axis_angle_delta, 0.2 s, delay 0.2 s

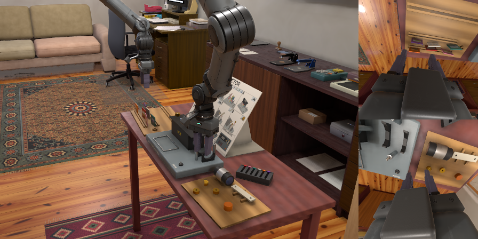R 147 -264 124, 0 0 -100, 34 -94 0, 33. L 267 398 171, 0 0 -100, -27 -96 0, 59. Base. Camera -540 -1175 718, 50 77 -39, 84 -54 1

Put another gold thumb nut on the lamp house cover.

right position: -1.2 -4.0 -3.6; rotation: 0.00 0.01 1.00 7.5
left position: 0.0 0.0 0.0
base: 0.0 0.0 0.0
